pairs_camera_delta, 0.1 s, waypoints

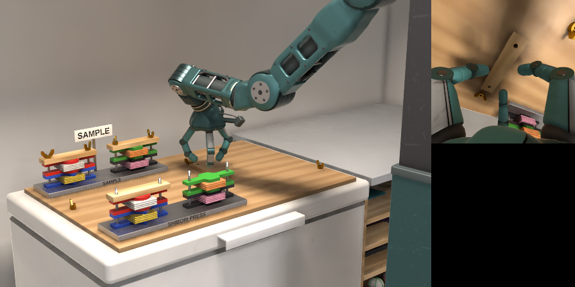R -21 50 1916, 0 96 28, -79 17 -59, 57, tips 0 -36 142, 32 18 142, -32 18 142. Base. Camera 618, -1 -96 -27

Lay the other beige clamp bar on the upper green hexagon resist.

position x=+0 y=+2 z=+1 thumb thumb_x=+0 thumb_y=+0 thumb_z=+1 index index_x=+0 index_y=+0 index_z=+0 middle middle_x=+0 middle_y=+0 middle_z=+0 | base forward=+1 left=+0 turn_left=+0.0
